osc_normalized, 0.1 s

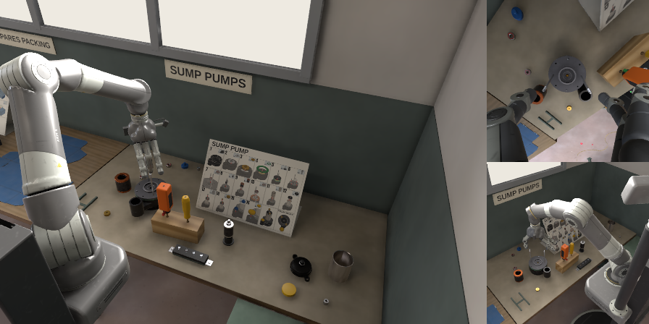R 592 162 229, 0 -1 -100, -70 -72 0, 117, tips 0 -71 176, 30 121 160, 0 69 178, -30 121 160. Base. Camera -296 -571 1029, 76 28 -59, 37 -93 4

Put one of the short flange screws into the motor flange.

[0.002, 0.001, 0.004, 0.000, 0.000, 0.000, -0.55, 0.000, 0.000, 0.000, 0.000, 0.000, 0.000, 0.000, 0.000, 0.000, 0.000, 0.000, 0.000, 0.000, 0.000, 0.000]
